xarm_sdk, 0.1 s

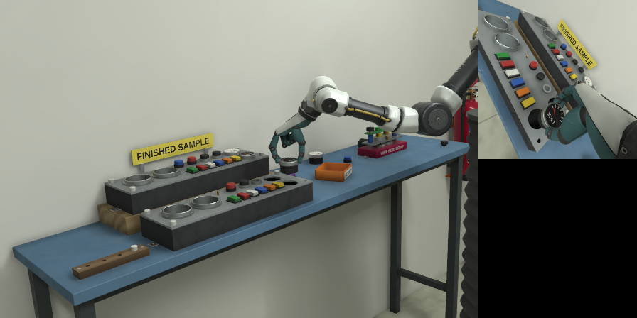R 634 -207 133, 0 0 -100, 90 -44 0, 49, tips 15 14 125, 24 78 125, 6 78 125, -10 42 56, -22 42 51. Base. Camera 890 1347 535, -7 -97 -24, -99 8 -6
arm.set_servo_cartesian([634.1, -206.8, 132.8, 179.9, 0.1, 64.2])
arm.set_gripper_position(435)
arm.move_thumb(15.1, 13.9, 124.6)
arm.move_index(23.8, 78.0, 125.5)
arm.move_middle(6.1, 78.1, 125.1)
arm.move_ring(-10.4, 42.3, 56.0)
arm.move_little(-21.9, 41.5, 51.3)
base.move(0.0, 0.0, 0.0)

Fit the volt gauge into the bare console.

arm.set_servo_cartesian([633.6, -206.0, 133.4, 179.8, 0.0, 64.2])
arm.set_gripper_position(304)
arm.move_thumb(16.1, 36.6, 120.6)
arm.move_index(22.5, 65.8, 123.8)
arm.move_middle(5.8, 66.3, 122.3)
arm.move_ring(-10.6, 42.6, 55.7)
arm.move_little(-21.5, 41.5, 51.3)
base.move(6.5, 5.4, 0.7)
